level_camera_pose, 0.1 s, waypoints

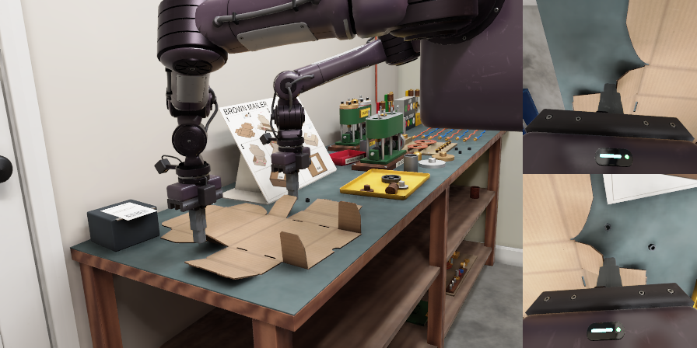R 61 356 1190, 0 100 1, 64 -1 77, 0. L -150 355 931, 0 100 0, 64 0 77, 0. Base. Camera 397, -1 24 97, 100 6 0
R515589547500600501564499577000 L462589483500600500564500577000 B500500500

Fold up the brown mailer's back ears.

R511586543500600500564500577000 L466586487500600500564500577000
